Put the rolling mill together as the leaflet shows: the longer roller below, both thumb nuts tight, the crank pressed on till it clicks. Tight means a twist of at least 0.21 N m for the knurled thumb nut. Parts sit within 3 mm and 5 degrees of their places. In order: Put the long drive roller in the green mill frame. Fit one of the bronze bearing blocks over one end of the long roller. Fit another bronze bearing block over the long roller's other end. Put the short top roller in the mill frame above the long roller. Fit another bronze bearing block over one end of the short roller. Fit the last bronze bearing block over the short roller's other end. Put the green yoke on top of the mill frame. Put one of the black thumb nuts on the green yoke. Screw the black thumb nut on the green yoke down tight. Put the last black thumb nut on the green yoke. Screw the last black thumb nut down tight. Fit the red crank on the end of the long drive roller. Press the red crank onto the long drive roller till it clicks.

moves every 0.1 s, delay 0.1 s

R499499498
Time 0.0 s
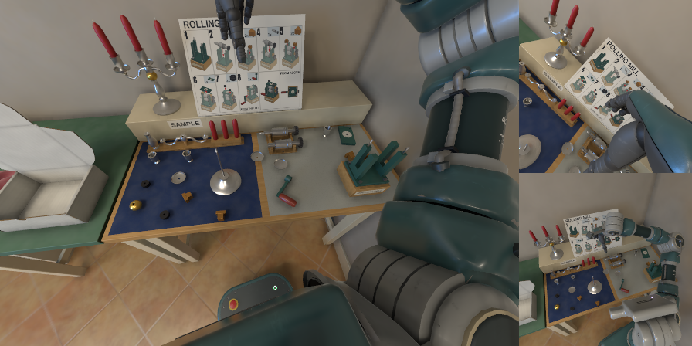C556 R487534347500600500469500595096t515488623i521606624m504606625r487607622l472604602e570520315

R499497498
R499492499e501494500
R499485499e501486500
R499479498e501480500
R499474498e500478500
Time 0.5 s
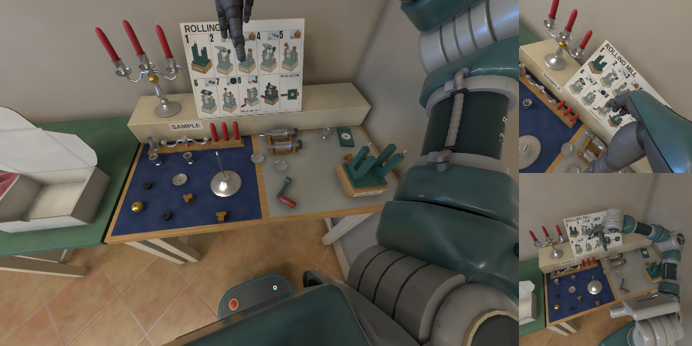C556 R487533347500600500469500595096t515488623i521606624m504606625r487607622l472604602e570521315

R499474498e500478500
R499476498e501479500
R500477498e501479500
R500478499e501479500
R499479499e501480500
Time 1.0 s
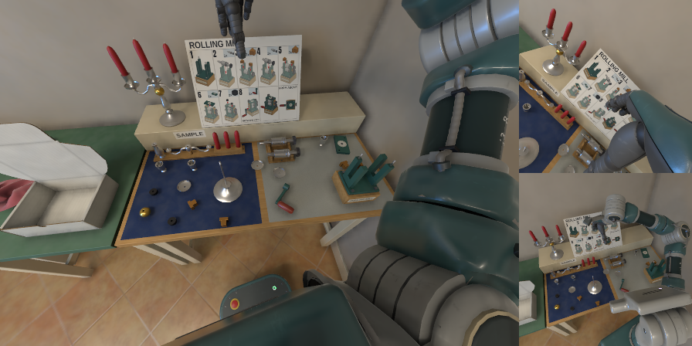C556 R487532347500600500469500595096t515488623i521606624m504606625r487607622l472604602e569520315

R499480498e501481500
R499479498e501481500
R499479498e501481500
R499480498e501481500
R499482498e502482501
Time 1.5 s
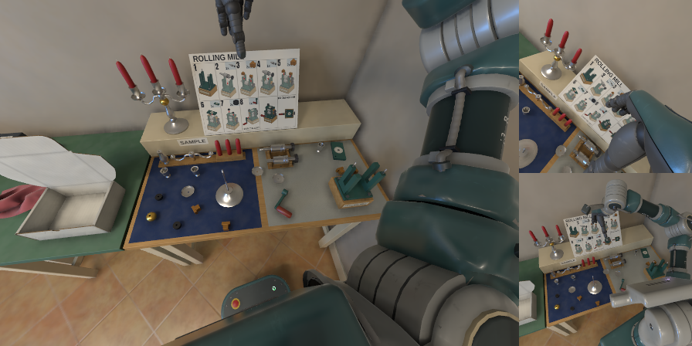C556 R487532347500600500469500595096t515488623i521606624m504606625r487607622l472604602e569520315

R499487498e503484501
R499493499
hold
hold
hold
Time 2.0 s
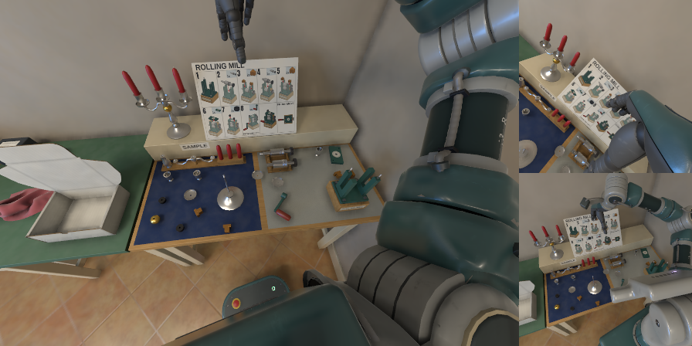C556 R487534347500600500469500595096t515488623i521606624m504606625r487607622l472604602e570520315

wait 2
Rr500499500
Ri501500500m501500500r500482501l500495503
Ri502500500r501452490l503467506
Rm502500500r502437461l507440489
Ri502500500r502454449l507441460
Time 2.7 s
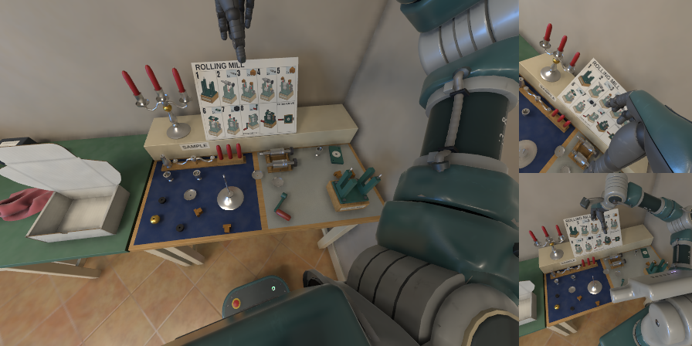C556 R487534347500600500469500595096t515488623i522605624m505606625r488573619l474585609e570520315

Rr502480458l502468454
Rr501497482l501494468
Rl501501491
Rr500501495l501501496
R498500498500500501500r500501496
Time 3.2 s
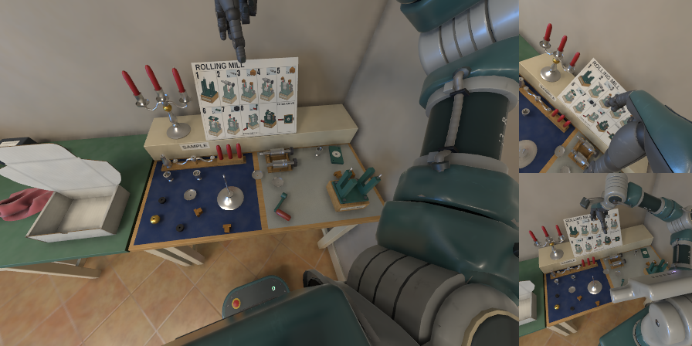C556 R487534347500600500469500595096t515488623i524605624m506606625r490539570l479539562e570520315

R496502497499500503500r500500498l500500498
R492504495497501506500r500500499l500500499
R487505494494501509500e502505501
R483506492492502512500e503505501
R479507489490503516500e505507501
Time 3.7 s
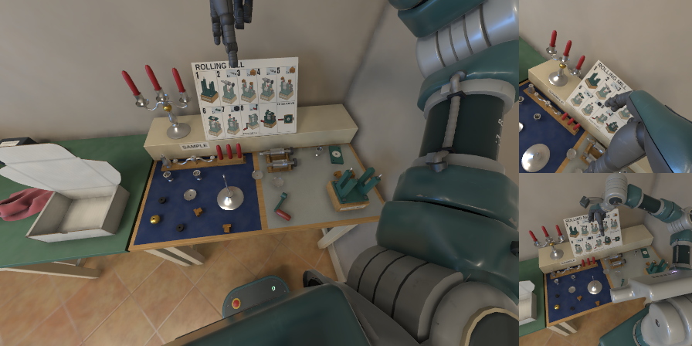C556 R482535345490599494470503595096t515488623i524605624m506606625r490540566l479539560e570521316

R476507486487504519500e505510502
R473506484483505522500e506512502
R471504483479507524500e506515503
R470501481475509526500e507515502
R470496480470510528500e508517502
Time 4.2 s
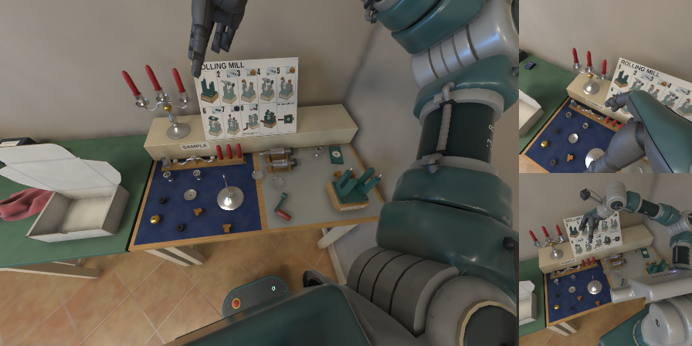C556 R468538337453583469475521594096t515488623i524605624m506606625r490540566l479539560e572526317

R471491480466511529500e509516501
R474485482461513530500e509518501
R478481486456514529500e510519500
R483477492451515529500e509520500
R488474500447515529500e511521499
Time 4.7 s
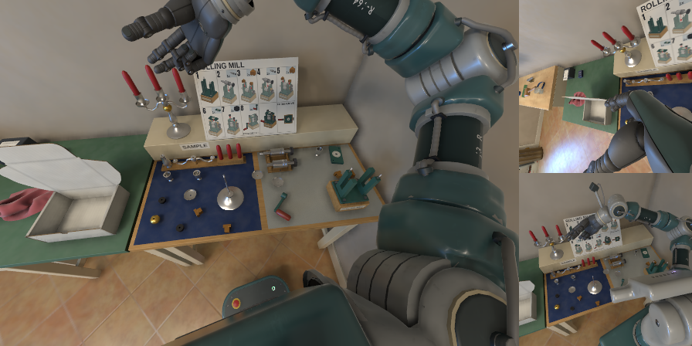C556 R453529328415517450472567569096t515488623i524605624m506606625r490540566l479539560e576534317

R494473508443515528500e512521498
R501476517439515527500e512521497
R507480526437514527500e513522496
R513487534435513527500
R518496541434512527500
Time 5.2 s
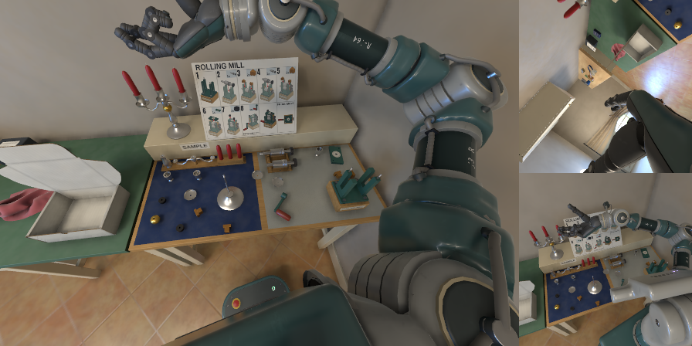C556 R453514339419441503441580493096t515488623i524605624m506606625r490540566l479539560e581544316

R523506546434512528500
R527516547435512529500
R531527546437512530500e512522493
R533536543440512530500e512519492
R535543539443513531500e510516492
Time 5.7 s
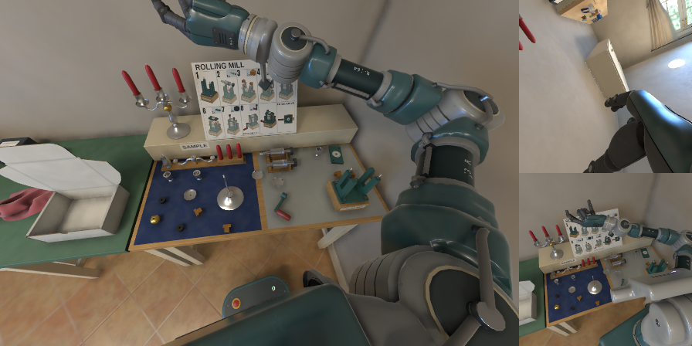C556 R469523367459463583410500456096t515488623i524605624m506606625r490540566l479539560e587552313

R535549533445515531500e510514492
R536554526449517530500e509513492
R536556519454518529500e508510492
R535556512458519527500e510509491
R534554506462520525500e508508492
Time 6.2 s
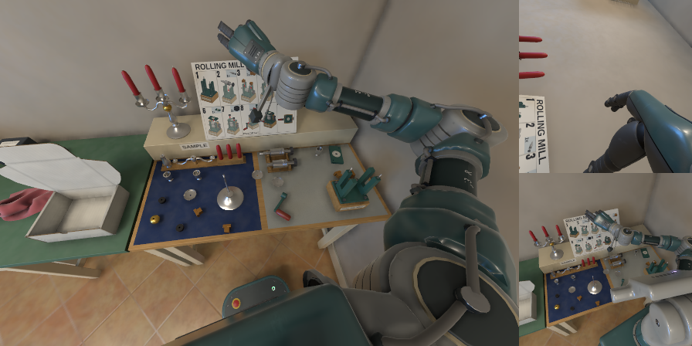C556 R489553382486536592426434515096t515488623i524605624m506606625r490540566l479539560e592559309

R532551501467521522500e507507493
R530547497471521520500e507506493
R527542493475520517500
R524536491479518514500
R521531491483516511500
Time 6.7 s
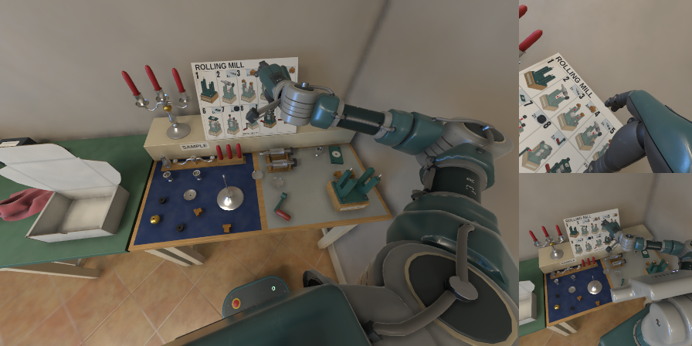C556 R506580381493577564468438571096t515488623i524605624m506606625r490540566l479539560e596563305

R518525491486514509500
R514519492489512507500
R509513493492509504500e502497499
R505508495495505502500e502496499
R502503497e502500498
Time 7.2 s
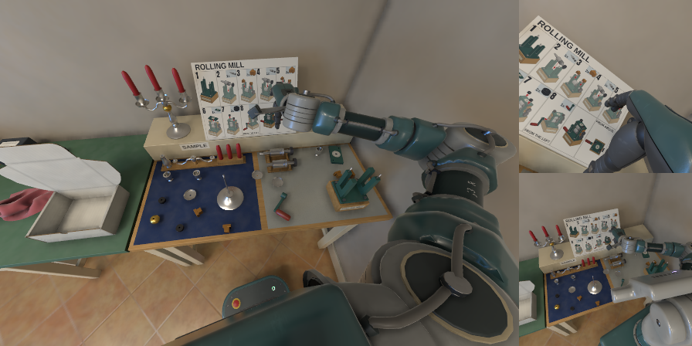C556 R513591376494588548493452587096t515488623i524605624m506606625r490540566l479539560e597565303

Re502501498
hold
hold
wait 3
R498498497
hold
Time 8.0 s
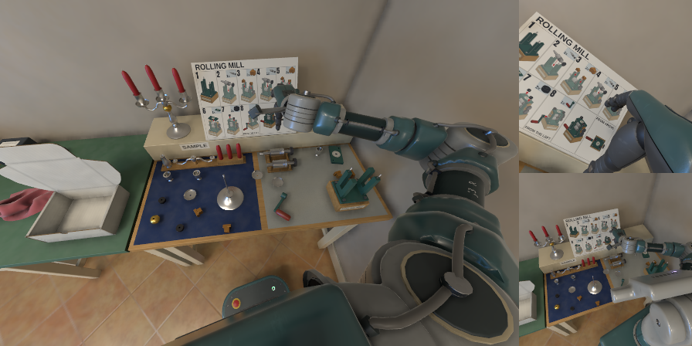C556 R514592376494588547493453588096t515488623i524605624m506606625r490540566l479539560e597565303

hold
hold
R501511501499501498500t500504501i500493501m500496500
R503524503498502496500t500509501i500488501m500491500
R505538506497502494500t500511501i500486501m500488500
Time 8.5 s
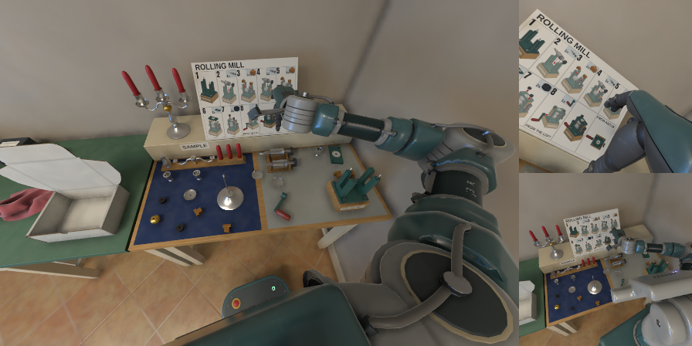C556 R514595376496589546493454588096t515490624i524601625m506604625r490540566l479539560e597565303

R506547507496502492500t500513500i500488500m500488500
R507554508495502491500t500512500i500489500m500488500
R507557508495502490500t500513500i500489500m500488500e489515506
R508558508496503491500t500514500i500489500m500488500e487515507
R508557509496503491500t500511500i500495500m500488500
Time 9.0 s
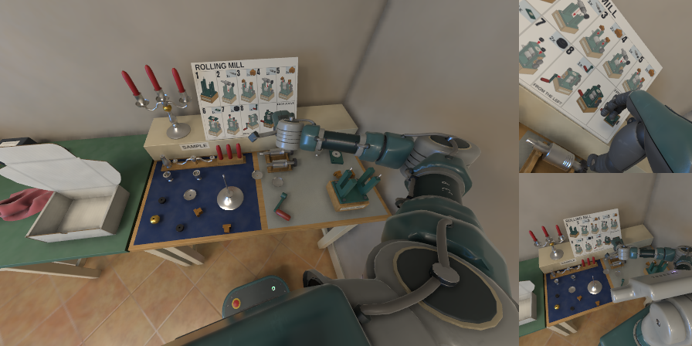C556 R519621381511592539490462592059t515509624i524582626m506585625r490540566l479539560e593573306

R507552509496502492500t500504500i500495500m500495500
R506544509497501493500t500502500m500496500
R504532507498501495500
R502520506499501497500t500508499i499495499m500495499r500500498l500500498
R501509503t500501500i500499500m500499500r500501500l501500500
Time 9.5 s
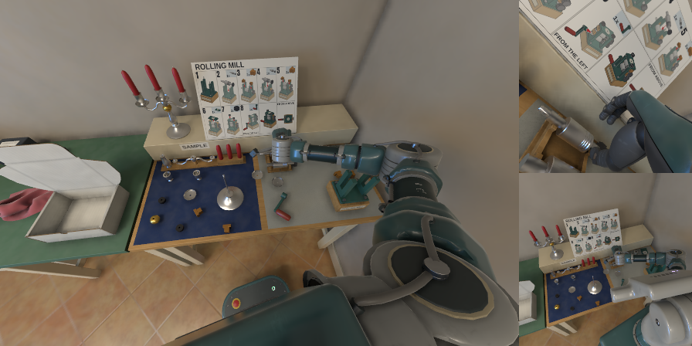C556 R522644385523592533489469594044t515517624i524575626m506576625r490540566l479539560e585581308

Ri500501500r500500501
Rt500498500r500500501l500500501
Rt500499500
R499500499
R498508502500500499500
R497516504e491505504
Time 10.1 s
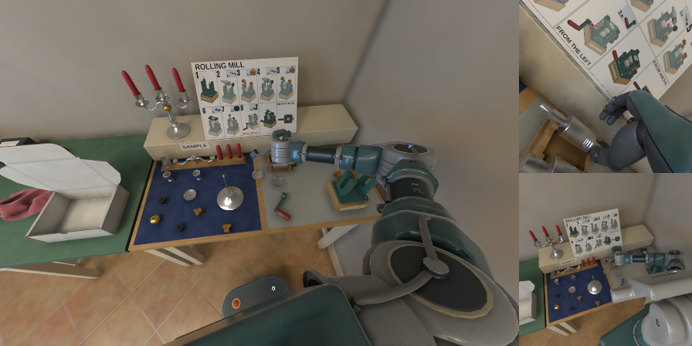C556 R523646386524591533489469594042t515518624i524575625m506575625r490540566l479539560e584583309

R497521505e489507504
R498521505
R499520502
R499516501t500502500i500497500m500497500
R499510500t500508500i500491500m500492500
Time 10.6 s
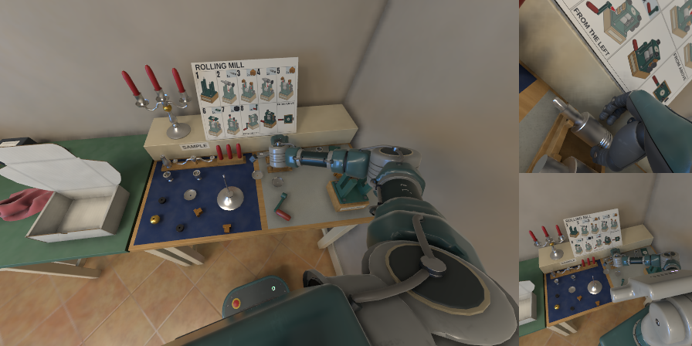C556 R522656388524591532489469595042t515518624i524575625m506575625r490540566l478539560e580586310

Rt500512500i500488500m500488500
Rt500511500i500500499m501500500
Rt501507498i499496498m500497498r500500499l500500499
Rt502519494i498490497m500491495r500500497l500500497
Rt503528489i498482495m499483493l501500497
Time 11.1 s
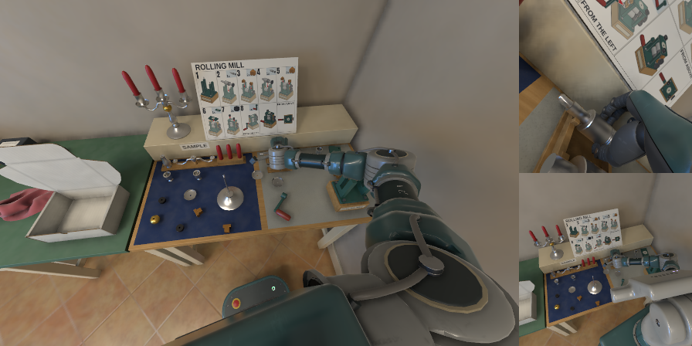C556 R522659389524591533489469594034t515524625i524573625m506573626r490540566l478539559e579588310

R499498499r500500497
R499490498t503530490i498482496m499483495r500500497l501501498
R501480498501500500500l501501498
R505472494505500500500r500500497l500500498
R511468487510500501500t502531489m500486495r500500497l500500498
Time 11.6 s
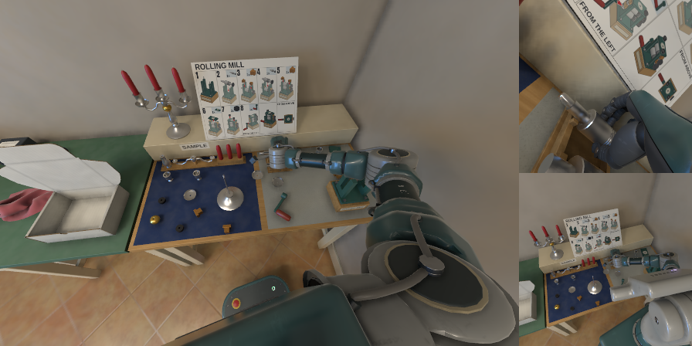C556 R522657388524591532489470595031t516524624i524570626m506569625r490540561l479540555e580587309

R522467477513500502500e531486483
R531467470514500502500t501532488m500487495r500501497l500501498e538483476
R538468465514500501500e541480470
R539469462514500501500e539480466
R539467462514500501500r499501499l500501498e537474465
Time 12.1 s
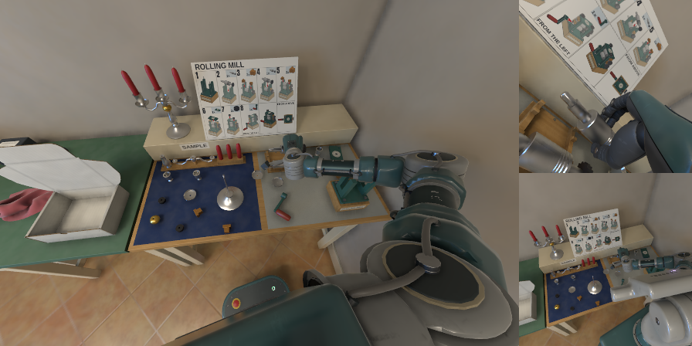C556 R534641377522583551490450586031t517523624i523569626m506568625r490541558l479541552e596579299

R537466462513500501500
R536465462513500501500
R536464462513500502500t501533488i499485495m500488495r500502499
R536464463512500501500
R537464463510501501500
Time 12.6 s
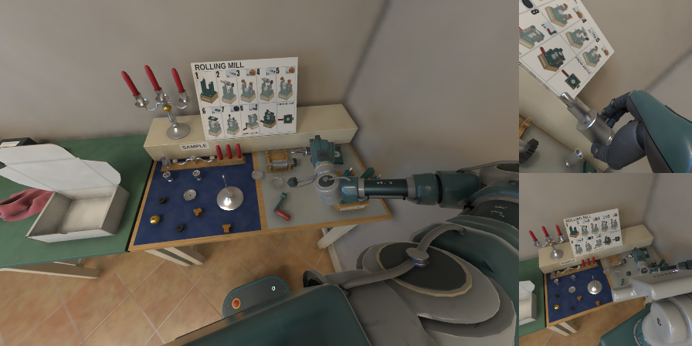C556 R554624359519569569492431572031t516523624i524569626m506568625r490542556l478542551e613564280

R538467462509501501500t501532489m500489496
R539470462509500501500
R542479462508500500500
R543488464507500500500e501464469
R540502470505500500500
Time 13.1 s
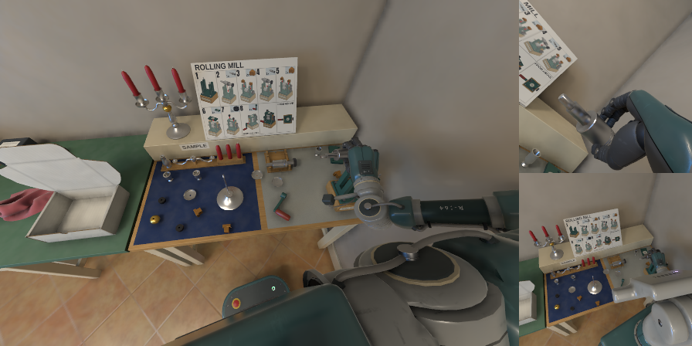C556 R574608341518557580493420559031t515522624i525568625m506568624r490543556l478542551e619542261

R534512477505501500500
R523516486504501500500
R513514493
R505507497501500500500
hold
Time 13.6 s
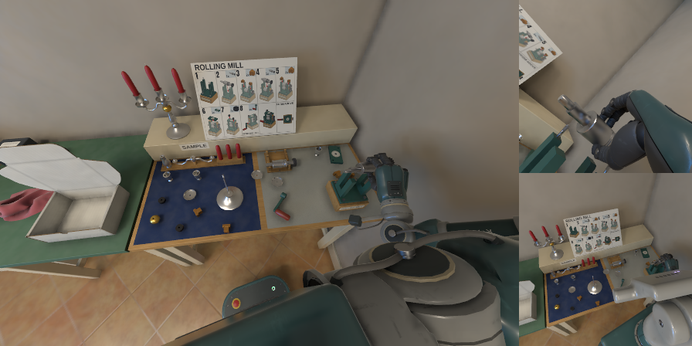C556 R589613331518551584494415553031t515522624i525568625m506568624r490543556l478542551e619538258

hold
hold
R498501499501503499500
R498504500501506499500t503533488
R498506500501507499500
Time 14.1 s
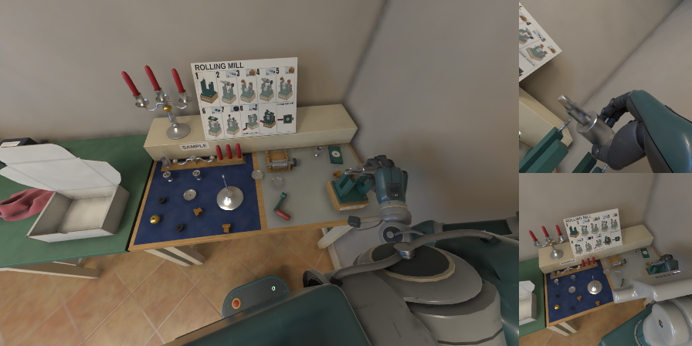C556 R589615331520551584495415553031t515522624i525568625m506568624r490543556l478542551e619540260

R498506500501507499500
R498507499501505499500
R498508499
R499509499500501499500
R499510499
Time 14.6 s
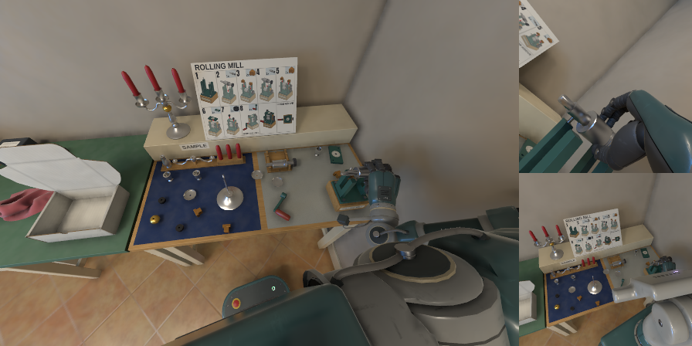C556 R590620331528550582498415552031t515522624i525568625m506568624r490543556l478542551e619548265

R499515498
R499519498
R499523499
R499524499
R499522499
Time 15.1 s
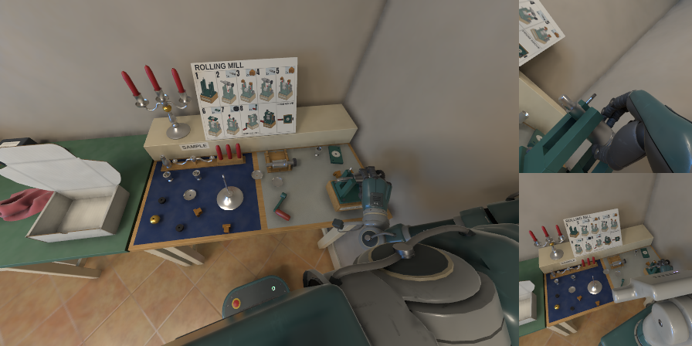C556 R590630331529550582498415552031t515522624i525568625m506568624r490543556l478542551e618555270

R500521499t502526493i498490498m500492498
R500517499t501509498i499497499m500497499
R499512499t500499500i500501500m500501500
R499508499t500499500i500502500
R499508499t500501499i501503500m500503500
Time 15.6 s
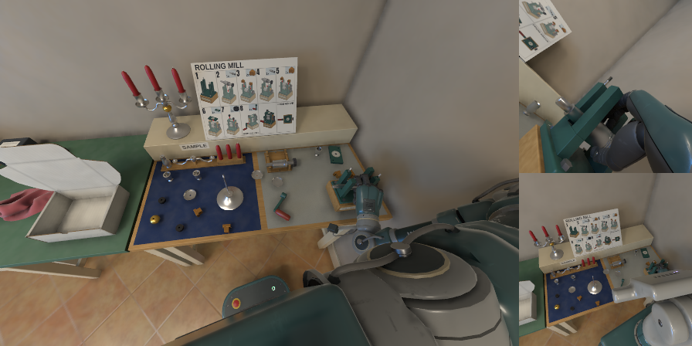C556 R590640331529549582498415552036t515516625i524567625m506567624r490543556l478542551e615564275

Rt500502499i500504500m500504500
Rt500497499i500506500m500506500r500499501l500499501
Rt500496500i499507500m500507500r500500503l501497503
R499500498500500500500t500498501i499507501m500505501r500499504l500499504
Ri499505500r500498507l500499503
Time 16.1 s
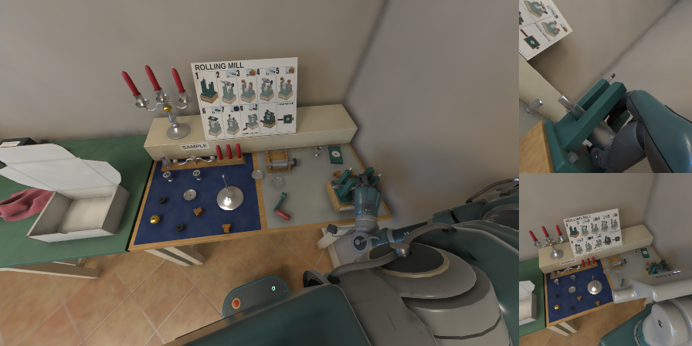C556 R590641331529549582498415552045t515515624i524576625m506575624r490543558l478540552e615566276

R499500499t500501500i500502500l500500506
Rt500501500i500499500r500500503
Rt500501500r500500502
Rr500500502
R500500500
hold
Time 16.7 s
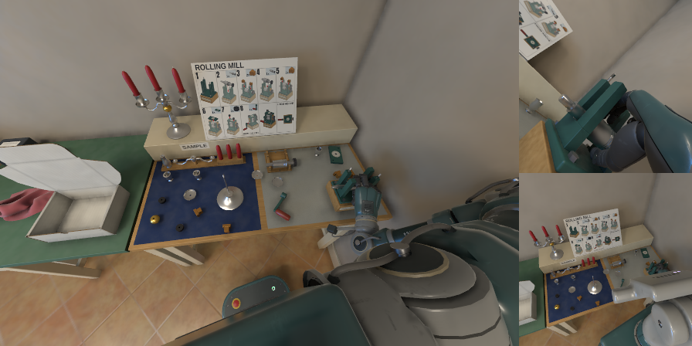C556 R590641331528549582498415552046t515516624i523577626m506577625r490541565l478539559e615567276

hold
hold
R500495489
R501491479
R502487473
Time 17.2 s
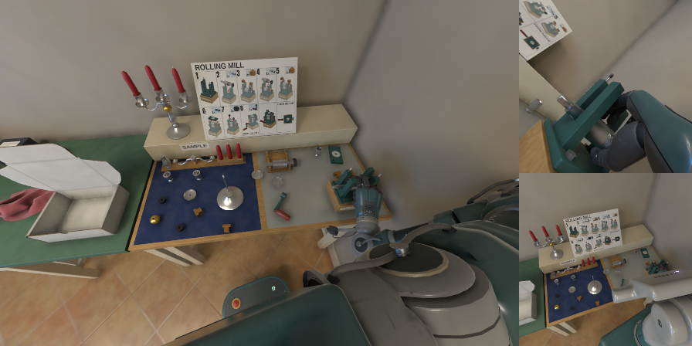C556 R590641329529550582498415552046t515516625i523577626m506577625r490541565l478539559e615566275

R500484473t500503500i500497500m500497500
R498483474499499501500t500504500i500498500m500498500
R493485476497499502500t501513498i500493499m500494499r500500499l501500499
R481493478494498503500t500501500i500499500m500499500r500500501l501500501
R468501481491497505500t501508498i500494499m500495499r500500499l501500499
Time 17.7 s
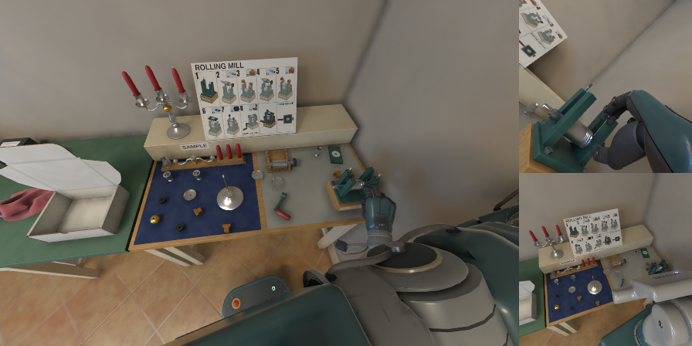C556 R589633316527553581499416555034t515524624i523573625m506573625r490541565l479539559e617559272

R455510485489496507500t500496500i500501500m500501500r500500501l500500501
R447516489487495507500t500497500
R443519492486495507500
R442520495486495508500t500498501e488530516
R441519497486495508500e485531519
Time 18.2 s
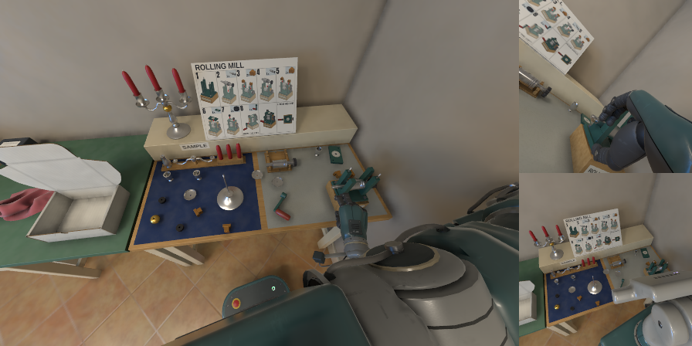C556 R564641309514572568504431572037t515521624i523573625m506573625r490541566l479539560e615567274

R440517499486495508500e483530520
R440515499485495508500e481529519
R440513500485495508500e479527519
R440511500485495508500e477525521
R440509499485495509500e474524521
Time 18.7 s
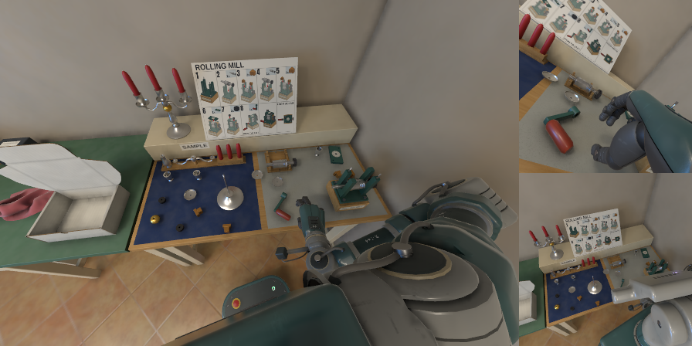C556 R532650308497588548505452588037t515521624i523573625m506573625r490541566l479539560e605584285

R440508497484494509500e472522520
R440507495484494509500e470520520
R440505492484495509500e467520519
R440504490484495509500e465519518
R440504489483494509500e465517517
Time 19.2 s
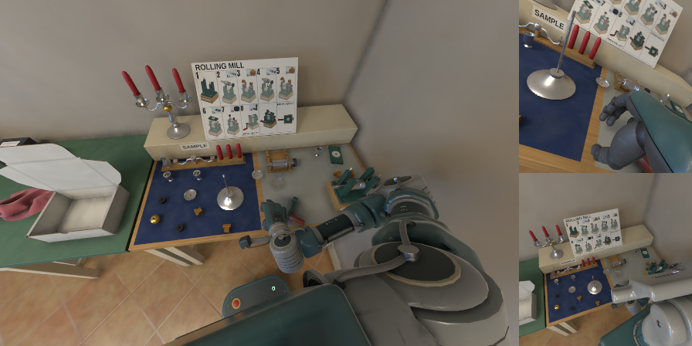C556 R501654305479596520502480598037t515521624i523573625m506573625r490541566l479539560e589597296

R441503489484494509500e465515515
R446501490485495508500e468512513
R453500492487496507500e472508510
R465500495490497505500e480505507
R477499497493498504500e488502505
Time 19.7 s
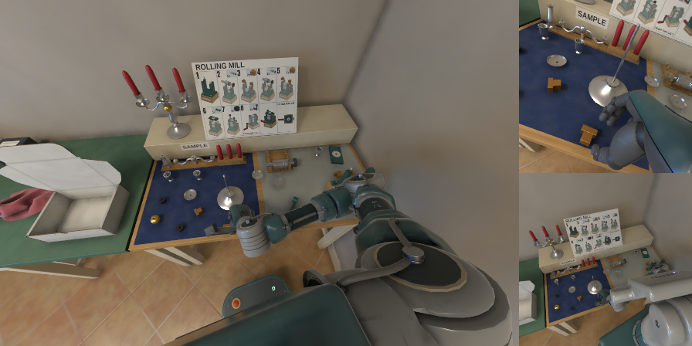C556 R473655299465593492494506600037t515521624i523573625m506573625r490541566l479539560e571605303

R489499498
hold
hold
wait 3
R500501498
hold
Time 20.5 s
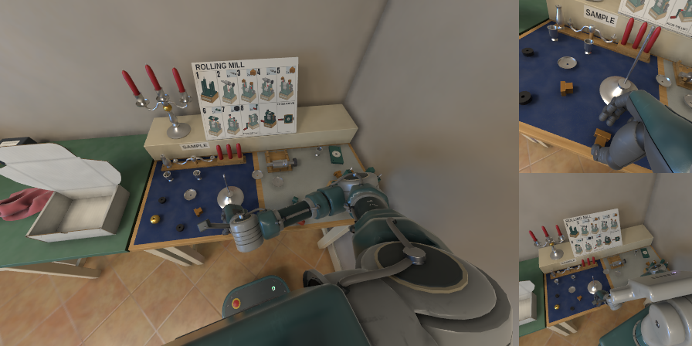C556 R468655299463592488493510599037t515521624i523573625m506573625r490541566l479539560e567605305

hold
hold
R501507499
R503513499500500499500
R503515499
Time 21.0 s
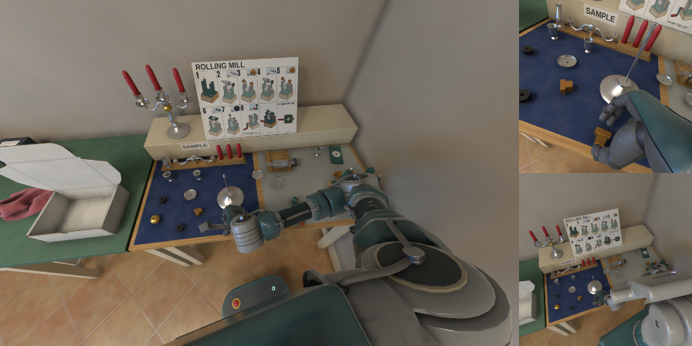C556 R469657298463592487493511599037t515521624i523573625m506573625r490541566l479539560e568606304

R501512499t500503500i500498500m500498500
R499508499t500509500i500493500m500493500
R499503499t500510500i500489500m500489500
Rt500505499i500499500m500499500
Rt501510497i500497499m500497499r500500497l500500498
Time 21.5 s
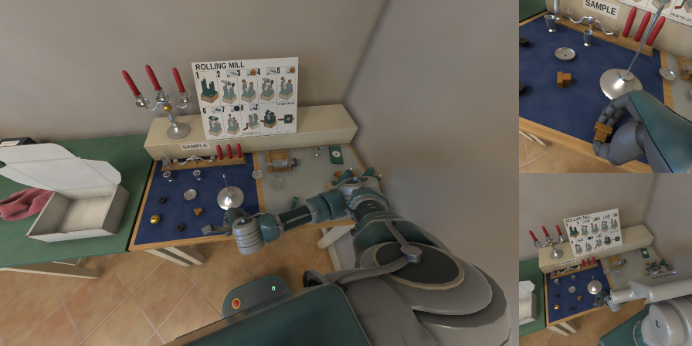C556 R470661298464592487493511599024t515527625i524566625m506567625r490541566l479539560e568607303

Rt502518494i499495498m499495497
Rt501517495i499492498m499491497r500500497l501500497
Rt501516495i499490497m499490496r500500497
Rm500490497r500500497l501501498
Rt501516495r500500497l501500498
Ri499491498r500500497l500500498
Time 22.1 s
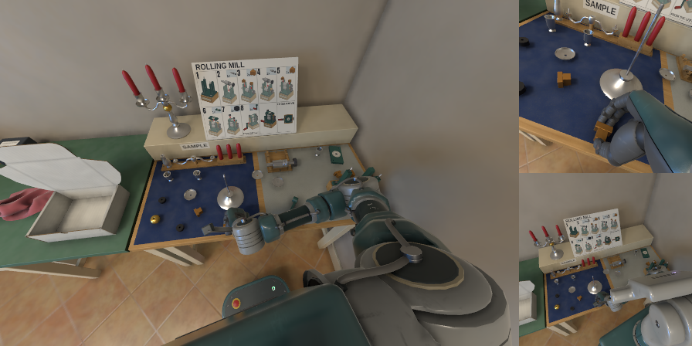C556 R470661298464592487493511599022t515530624i524567625m506567625r490541561l479540556e568607303

hold
Rr500501497l500500498
hold
Rl500501498
R499494499500498500500
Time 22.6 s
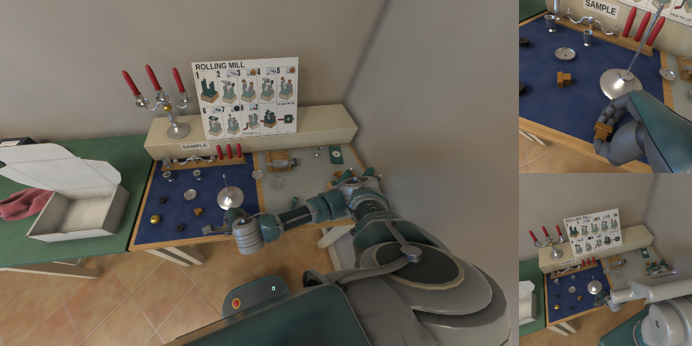C556 R470661298464592487493511599022t515530624i524567625m506567625r490541558l479540553e568607303

R500485500500495500500r499501499
R504474503500488500500e514476512
R510466508500479500500l500501499e527459516
R520464515500474500500r500501499e540445512
R530465520500473500500e549439502
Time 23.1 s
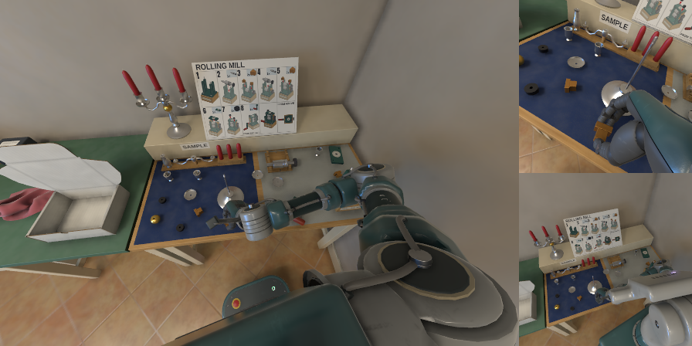C556 R473650301468592480471511595022t515530624i524567625m506567625r490542557l478541552e574598307

R535467521500475500500e550441492
R536471520500479501500e545446485
R535475518500484501500
R534478516500488500500
R533479513500490500500
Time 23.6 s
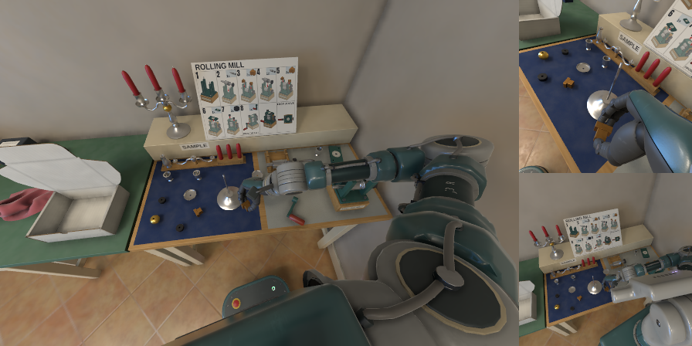C556 R491636311477592469438510578022t515530624i524567625m506567625r490543556l478542551e596570303

R533480510500491500500
R533481508500491500500
R534481507500492500500
R536482506500493500500
R537482505500492499500
